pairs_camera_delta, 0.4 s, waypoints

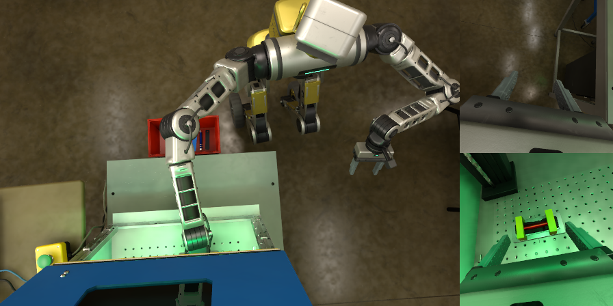R -82 384 998, 3 80 60, -100 5 -2, 110. L 466 62 1179, -2 67 74, -100 -1 -2, 72. Base. Camera 1284, 1 -14 -99

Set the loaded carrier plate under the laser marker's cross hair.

R: position x=-5 y=-125 z=+14 rotation rx=+0.3 ry=+0.0 rz=+0.0 | L: position x=+0 y=+0 z=+0 | base forward=+0 left=+0 turn_left=+0.0
